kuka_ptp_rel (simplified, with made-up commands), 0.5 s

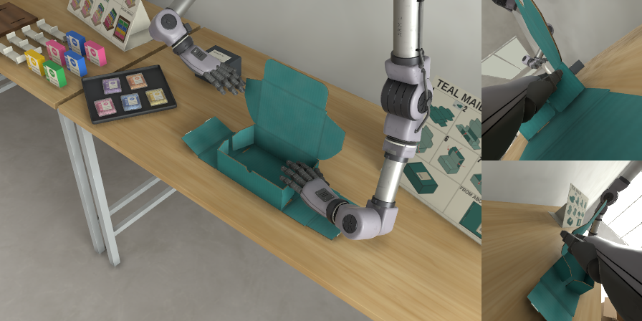R joints -34 37 101 -102 80 64, 138 -248 963, -4 13 -99, -33 94 13, 29, tips 56 104 75, 30 143 97, 5 153 102, -20 145 97, -44 122 85. L joints -6 13 34 -98 90 22, 166 150 816, -5 -59 -80, 18 79 -59, 28, tips 56 -104 74, 30 -141 99, 5 -154 102, -20 -145 98, -45 -123 84. Torso joints 681. Base. Camera 1032 788 1915, -52 -53 -67, -72 70 0

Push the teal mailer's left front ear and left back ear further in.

R: PTP_REL {A1 6.83, A2 -0.25, A3 -2.10, A4 -4.36, A5 -1.01, A6 7.56}
R: GRIP(29.5)
R: SET_thumb({thumb_x -0.8, thumb_y -0.4, thumb_z -0.3})
L: GRIP(13.4)
L: SET_little({little_x -0.1, little_y 0.7, little_z 1.1})
